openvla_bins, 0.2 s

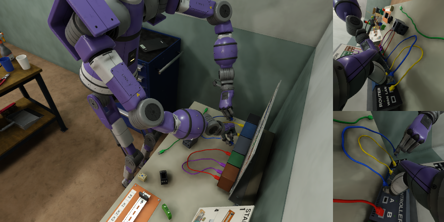R 308 147 992, 48 79 38, 52 -61 60, 1, tips 18 36 124, 16 58 125, 7 45 62, -10 43 56. L 329 32 1070, 46 81 36, 52 -57 63, 2, tips 15 -35 124, 16 -58 126, 7 -45 63, -10 -43 55. Base. Camera 1526, 2 -71 -70

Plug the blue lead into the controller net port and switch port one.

125 126 129 128 128 128 0 128 128 128 128 128 128 128 128 128 128 128 128 128 128 128 128 128 128 0 128 129 128 129 129 128 128 128 128 128 128 128 128 128 128
